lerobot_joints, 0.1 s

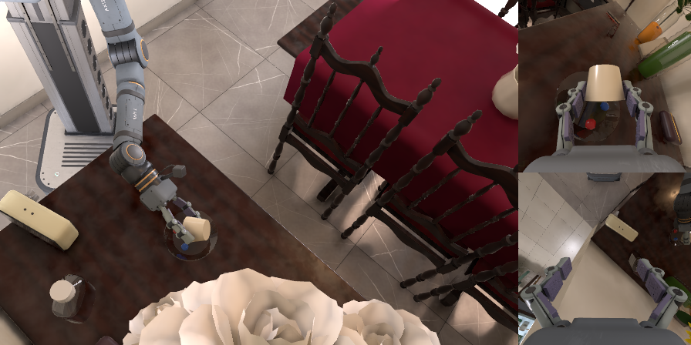R joints 107 -22 11 7 -116 25, 607 21 408, 0 0 -100, 0 100 0, 106. L joints 15 15 81 -41 -51 -78, 646 468 64, 65 67 -37, 72 -36 60, 61. Torso joints 823. Camera 965 471 1051, -43 15 -89, 6 99 14
{"right_j1.pos": 106.8, "right_j2.pos": -22.3, "right_j3.pos": 10.5, "right_j4.pos": 6.9, "right_j5.pos": -115.9, "right_j6.pos": 24.5, "right_grip.pos": 100, "left_j1.pos": 14.8, "left_j2.pos": 15.1, "left_j3.pos": 81.2, "left_j4.pos": -40.8, "left_j5.pos": -51.0, "left_j6.pos": -78.0, "left_grip.pos": 58, "t1.pos": 823.4}

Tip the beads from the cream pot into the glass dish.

{"right_j1.pos": 106.6, "right_j2.pos": -22.4, "right_j3.pos": 10.9, "right_j4.pos": 6.9, "right_j5.pos": -116.1, "right_j6.pos": 24.5, "right_grip.pos": 100, "left_j1.pos": 13.9, "left_j2.pos": 12.3, "left_j3.pos": 78.3, "left_j4.pos": -55.3, "left_j5.pos": -47.5, "left_j6.pos": -71.7, "left_grip.pos": 48, "t1.pos": 823.5}
